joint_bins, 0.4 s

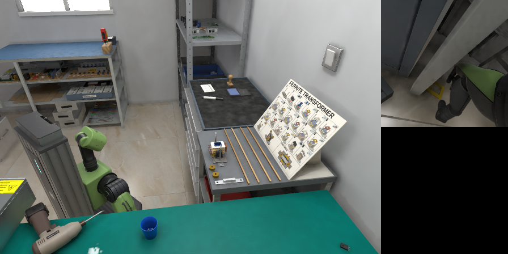R joints -7 37 87 -64 66, 402 -490 32, -4 -6 -100, 54 -84 2, 32, tips 16 14 108, 16 79 109, 6 43 74, -10 40 66. Torso joints 27. Base. Camera -349 -1023 1519, 65 54 -54, 63 -77 -1

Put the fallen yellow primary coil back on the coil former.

140 123 108 139 120 86 128 128 128 128 128 128 128 128 128 128 128 128 128 128 128 128
